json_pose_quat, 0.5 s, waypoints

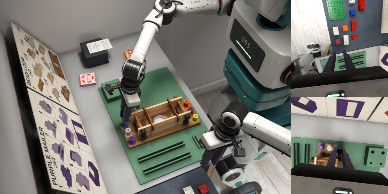R 602 -40 86, 17 0 -99, 2 -100 0, 21. L 395 286 157, 14 1 -99, 99 6 14, 31. Base. Camera 758 681 1114, -20 -60 -78, -95 32 0
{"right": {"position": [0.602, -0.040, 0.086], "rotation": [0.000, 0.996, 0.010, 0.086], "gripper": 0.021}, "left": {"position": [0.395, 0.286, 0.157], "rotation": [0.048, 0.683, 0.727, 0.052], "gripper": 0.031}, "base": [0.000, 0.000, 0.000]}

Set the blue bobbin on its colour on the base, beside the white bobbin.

{"right": {"position": [0.601, -0.035, 0.078], "rotation": [-0.002, 0.996, 0.029, 0.086], "gripper": 0.009}}
